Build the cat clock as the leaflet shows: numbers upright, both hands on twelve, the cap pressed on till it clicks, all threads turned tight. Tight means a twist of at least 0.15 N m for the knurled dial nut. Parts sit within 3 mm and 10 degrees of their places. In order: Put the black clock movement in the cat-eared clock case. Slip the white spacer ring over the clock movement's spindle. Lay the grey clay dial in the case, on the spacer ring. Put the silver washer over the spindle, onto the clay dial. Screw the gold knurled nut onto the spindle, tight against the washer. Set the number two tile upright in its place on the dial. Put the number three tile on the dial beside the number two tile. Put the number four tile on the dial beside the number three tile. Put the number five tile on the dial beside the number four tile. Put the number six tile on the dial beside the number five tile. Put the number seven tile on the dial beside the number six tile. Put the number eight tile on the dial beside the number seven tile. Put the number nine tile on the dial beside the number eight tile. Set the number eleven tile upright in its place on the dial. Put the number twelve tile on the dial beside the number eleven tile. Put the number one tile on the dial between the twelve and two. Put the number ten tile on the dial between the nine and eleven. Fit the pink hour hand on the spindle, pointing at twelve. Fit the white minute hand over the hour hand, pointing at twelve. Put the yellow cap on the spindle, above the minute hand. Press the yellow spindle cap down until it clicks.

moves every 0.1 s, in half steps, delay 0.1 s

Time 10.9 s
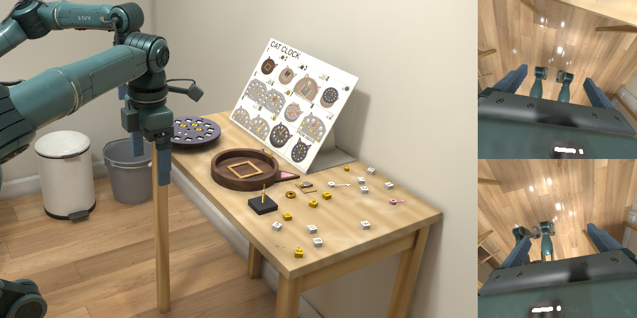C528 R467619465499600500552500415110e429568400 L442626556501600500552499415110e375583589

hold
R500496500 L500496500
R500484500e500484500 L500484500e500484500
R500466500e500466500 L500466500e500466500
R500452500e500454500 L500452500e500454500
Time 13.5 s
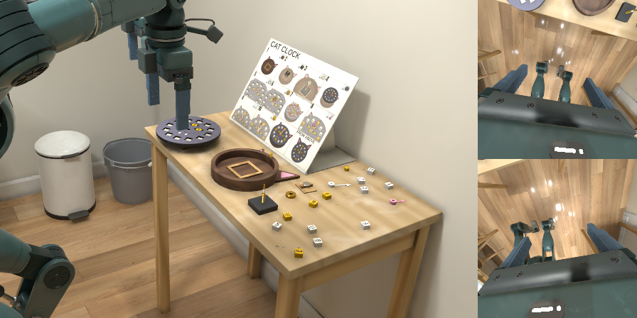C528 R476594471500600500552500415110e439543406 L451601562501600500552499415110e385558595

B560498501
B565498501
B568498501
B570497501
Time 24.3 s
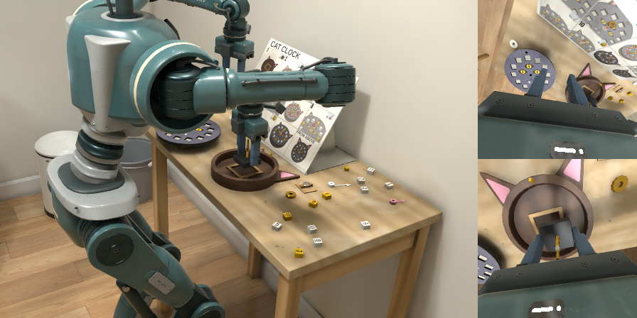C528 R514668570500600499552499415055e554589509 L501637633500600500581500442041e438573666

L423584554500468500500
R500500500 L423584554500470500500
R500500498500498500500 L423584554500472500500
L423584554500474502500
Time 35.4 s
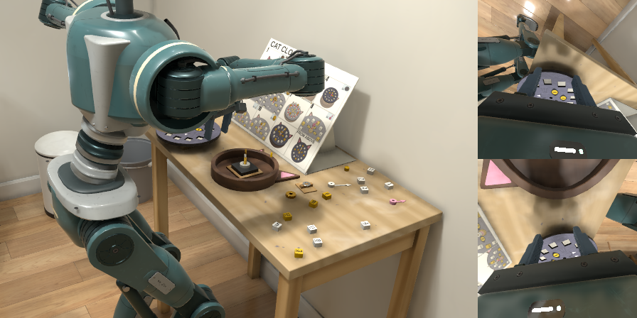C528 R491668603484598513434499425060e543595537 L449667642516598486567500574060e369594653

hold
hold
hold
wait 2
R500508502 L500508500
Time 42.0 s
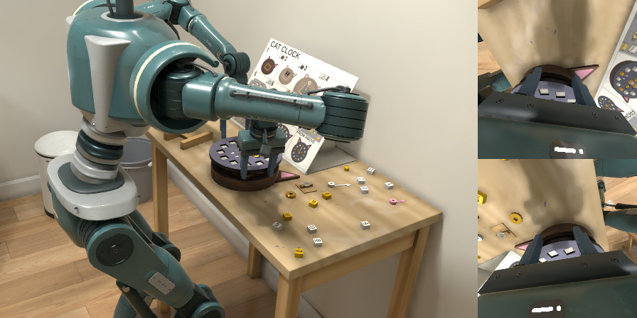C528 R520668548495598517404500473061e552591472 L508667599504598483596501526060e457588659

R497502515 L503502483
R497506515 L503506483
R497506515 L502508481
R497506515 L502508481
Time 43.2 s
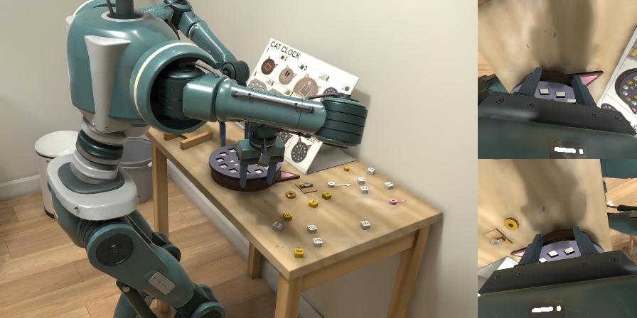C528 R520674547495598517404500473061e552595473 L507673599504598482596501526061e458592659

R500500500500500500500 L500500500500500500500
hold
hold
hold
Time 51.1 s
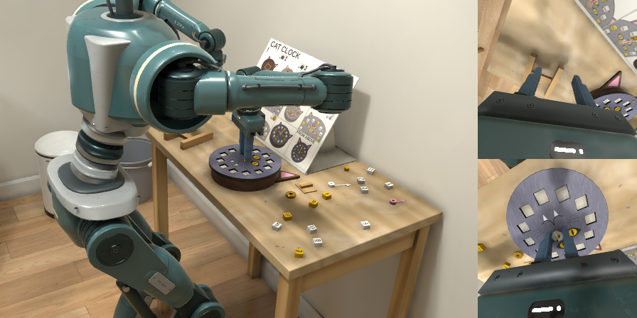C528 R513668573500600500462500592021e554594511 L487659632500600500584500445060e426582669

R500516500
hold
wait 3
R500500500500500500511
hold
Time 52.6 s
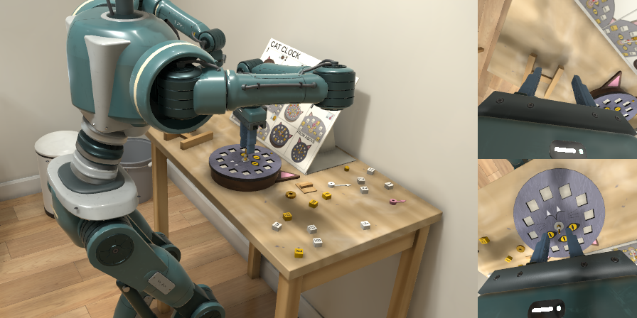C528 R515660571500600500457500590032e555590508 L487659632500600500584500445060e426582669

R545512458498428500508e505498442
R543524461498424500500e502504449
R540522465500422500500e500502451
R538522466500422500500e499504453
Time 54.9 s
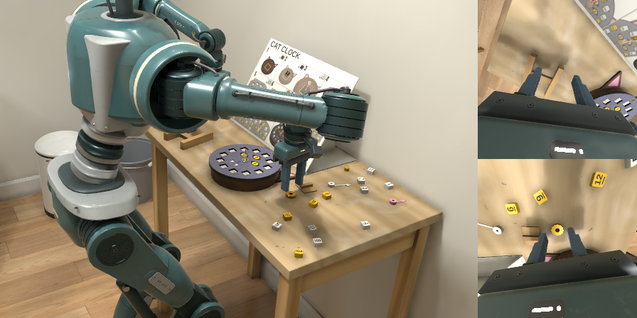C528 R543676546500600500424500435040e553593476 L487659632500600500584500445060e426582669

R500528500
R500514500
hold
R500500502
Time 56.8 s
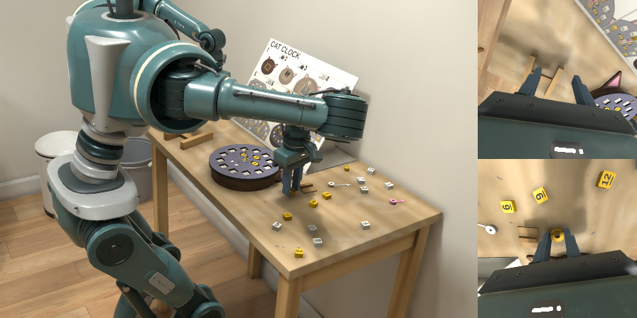C528 R542677547500600500429500430026e554593477 L487659632500600500584500445060e426582669

R468452535500430500500
R465464540500428500500e507476544
R463474540498428500500e507478554
R464478542498426500500
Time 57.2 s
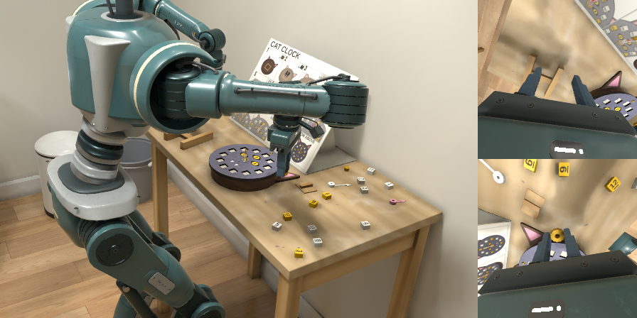C528 R536667554501600500469501405026e555588484 L487659632500600500584500445060e426582669

R464482542500426500500
R463486540500428500500
R464486542500428500500
R462484544500428500500
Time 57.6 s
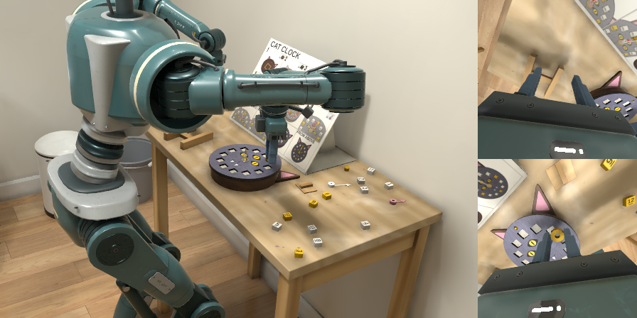C528 R528663562500600500521500402026e556586495 L487659632500600500584500445060e426582669

R458484547500430500500e494484560
R457484549500434500500
R462484544500448500500
R470488533500466500500
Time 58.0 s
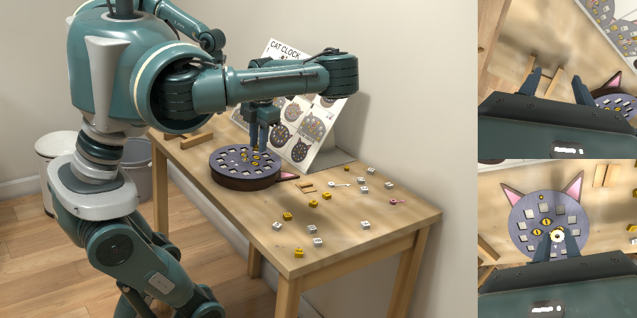C528 R520660572501600500566500425026e554583508 L487659632500600500584500445060e426583669

R485494517500484502500
R495498505500494502500
hold
hold
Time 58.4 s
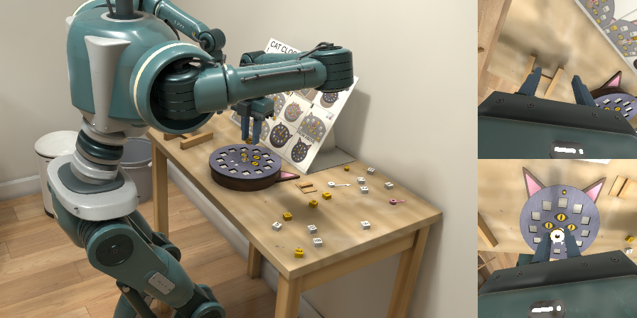C528 R516658576500600500578500437026e553583513 L487659632500600500584500445060e426582669

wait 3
R494504491
R489506484
R486510480
R489512484
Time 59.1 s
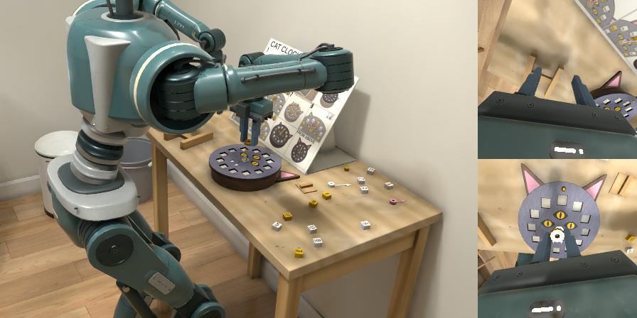C528 R515659575500600500578500437026e553583513 L487659632500600500584500445060e426582669

R492514489
R497514496
R500518500
R502520500
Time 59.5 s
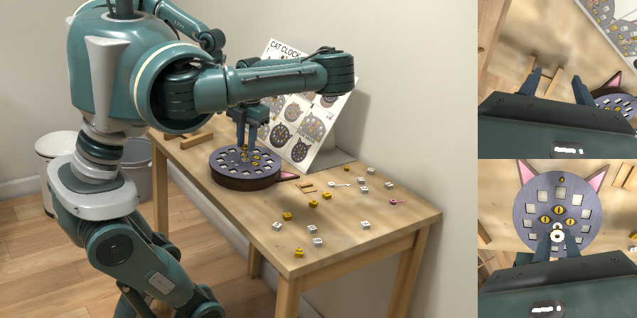C528 R513662572500600500578500437026e554585512 L487659632500600500584500445060e426582669

R500522500
R500522500
R500522500
R500520500500500498500
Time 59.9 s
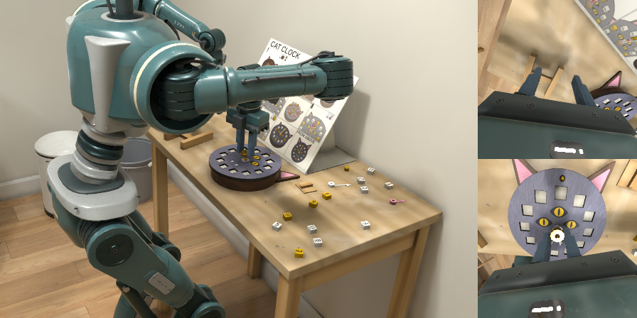C528 R513666572500600500578500437026e554587513 L487659632500600500584500445060e426582669

R500512500
hold
hold
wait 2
R500502500500546500490
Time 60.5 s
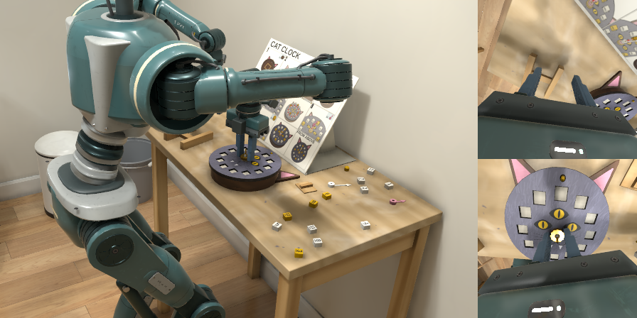C528 R513668572500600500578500437026e553589513 L487659632500600500584500445060e426582669

R502502500500594500500
R502502500500616500500
R502502500500618500500e502508498
R502504500500618500500
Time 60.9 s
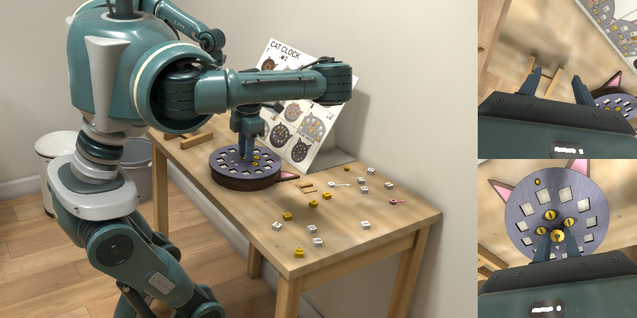C528 R513669572500600500536500407026e554591513 L487659632500600500584500445060e426582669

R502504498500616500500
R502504498500616500500
R502504498500618500500
R500504498500618500500
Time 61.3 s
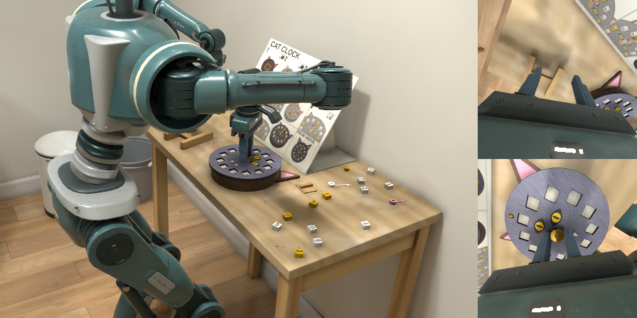C528 R513669572500600500454500411026e554593512 L487659632500600500584500445060e426582669

R500504498500618500500e501508496
R500504498500616500500
R500504498500616498500
R500504498500616498500
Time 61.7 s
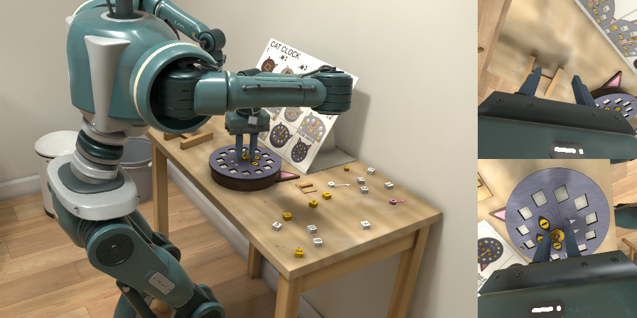C528 R513669572500600500403500475026e554595511 L487659632500600500584500445060e426582669

R500504498500616500500
R500504498500618500500
R500504498500618500500
R500504498500618500500
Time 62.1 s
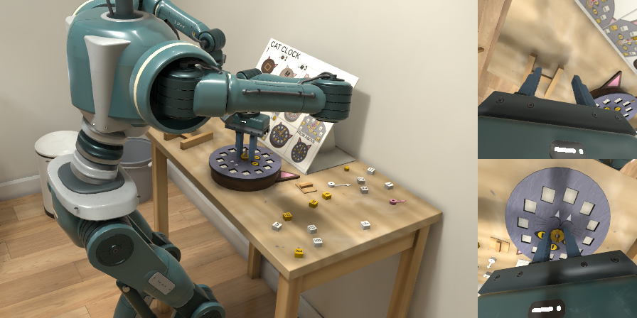C528 R513669572500600500417500555026e554599510 L487659632500600500584500445060e426582669

R500504498500616500500
R500504498500616500500e498514498
R500504498500616500500
R500504498500616500500
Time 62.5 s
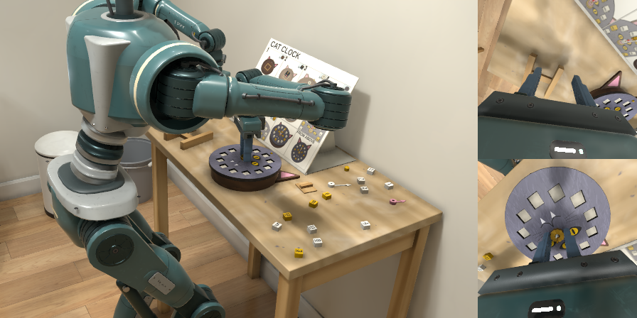C528 R513669572500600500486500599026e554603510 L487659632500600500584500445060e426582669

R500504498500610500500
R500504498500570500500
R500504498500528500500
hold
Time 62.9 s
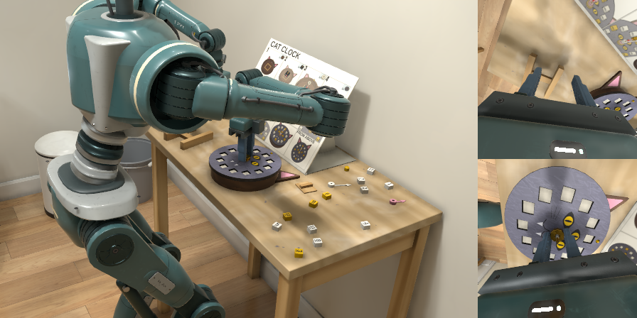C528 R513669572500600500554500584026e553606509 L487659632500600500584500445060e426582669

hold
R500500500
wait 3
R500500500500500500513
hold
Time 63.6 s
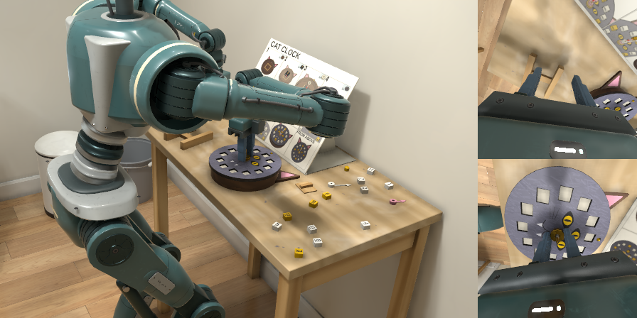C528 R513669572500600500556500583026e553606509 L487659632500600500584500445060e426582669

hold
hold
R500500500500496500500
R500502500500462500500
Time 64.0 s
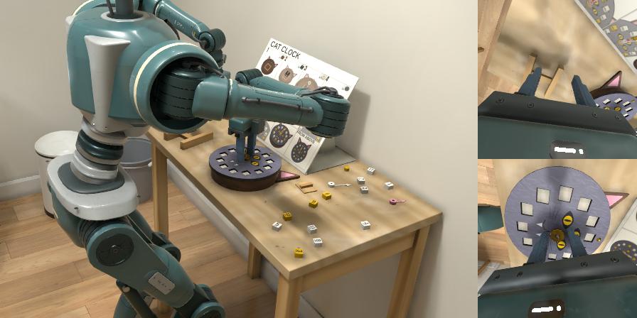C528 R513669572500600500556500583039e553606509 L487659632500600500584500445060e426582669

R500502498500416500500
R500502498500390500500
R500500500500384500500e503480504
R500500500500382500500
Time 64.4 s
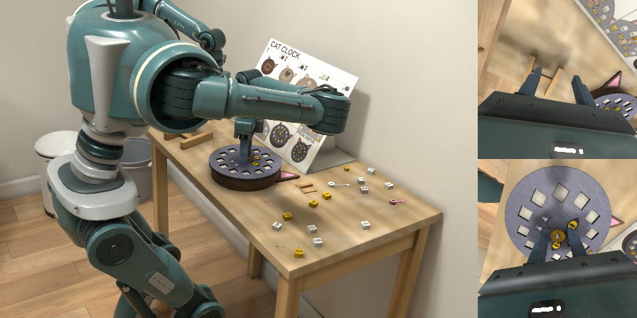C528 R513669572500600500510500600039e553605509 L487659632500600500584500445060e426582669

R500500500500382500500
R500500498498380500500e502476508
R500498500500380500500
R500498502500382500500
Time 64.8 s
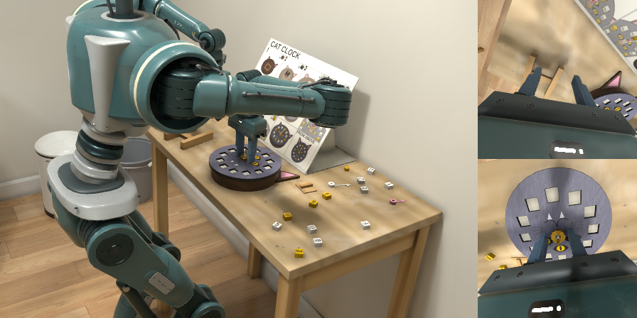C528 R513669572500600500431500573039e554600510 L487659632500600500584500445060e426582669

R500500500500382500500
R500500500500382500500
R500500500498382500500
R500498500498380500500e500478508
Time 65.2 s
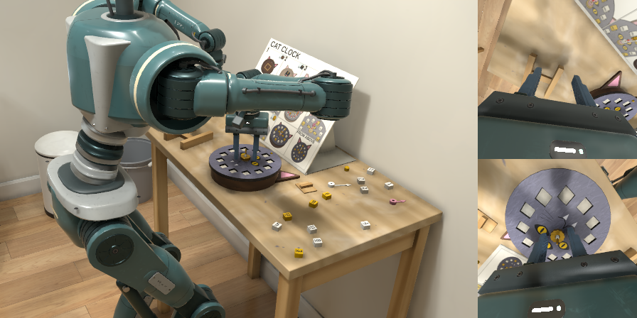C528 R513669572500600500400500496039e554597511 L487659632500600500584500445060e426582669

R500500500500382500500
R500500500500382500500
R500500500500382500500
R502500500500380500500
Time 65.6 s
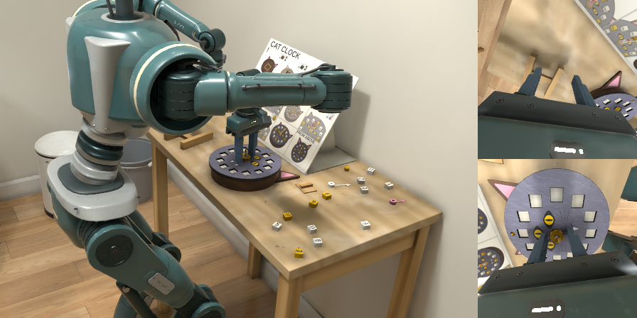C528 R513669572500600500438500422039e554594512 L487659632500600500584500445060e426583669

R500500500498382500500e499484506
R500500502498382500500
R500500502500382500500
R500500500500380500500
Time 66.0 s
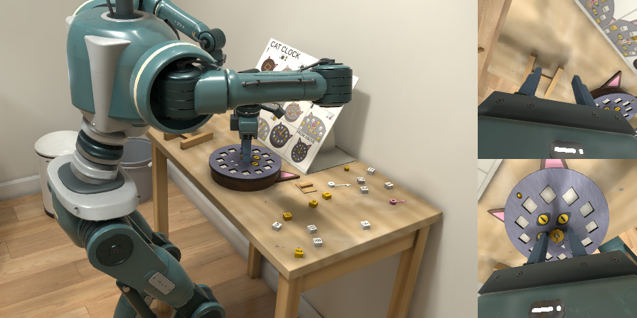C528 R513669572500600500518500402039e554591513 L487659632500600500584500445060e426582669

R500498500500384500476
R500500500498420500500
R500500500498466500500
hold
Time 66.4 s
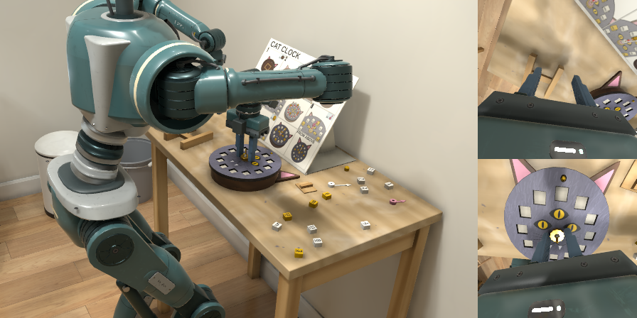C528 R513669572500600500581500442027e554589513 L487659632500600500584500445060e426582669

R500500500500504500500e500496500
R500500500500538500500e502496498
R500502500500584500500
R500502500500612500500
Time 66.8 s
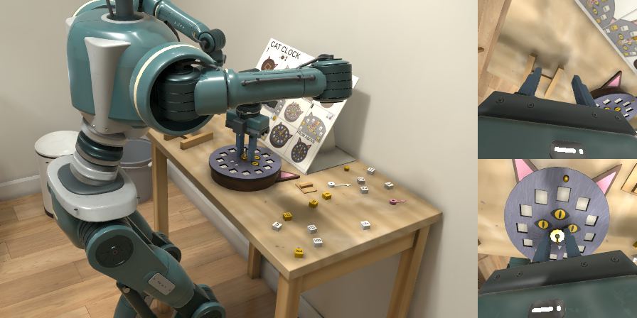C528 R513669572500600500577500436026e553589513 L487659632500600500584500445060e426583669

R502502500500618500500
R502502498500618500500
R502502498502618500500
R502502498500620500500
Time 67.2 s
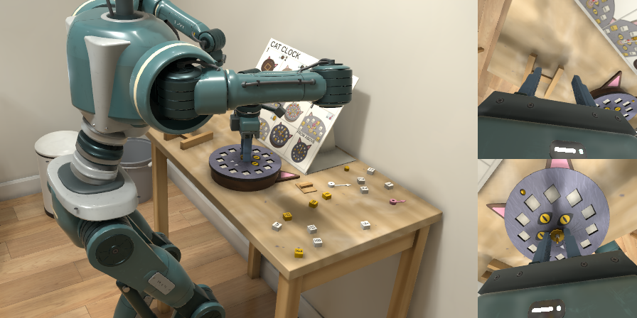C528 R513669572500600500505500400026e554592513 L487659632500600500584500445060e426583669

R500502498500620500500e501508496
R500504498500618498500
R500504498500618498500
R500504498500620500500
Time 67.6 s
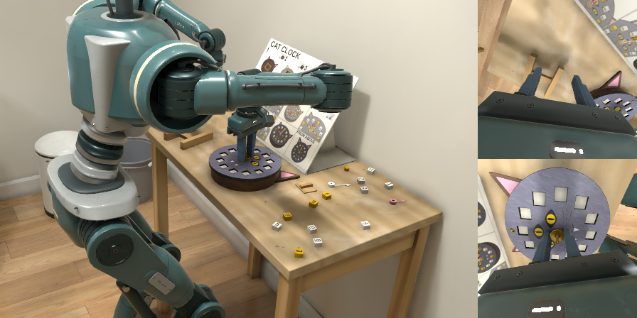C528 R513669572500600500428500430026e554594512 L487659632500600500584500445060e426582669

R500504498500620500500
R500504498500618500500
R500504498500618500500e499516496
R500504498500618500500
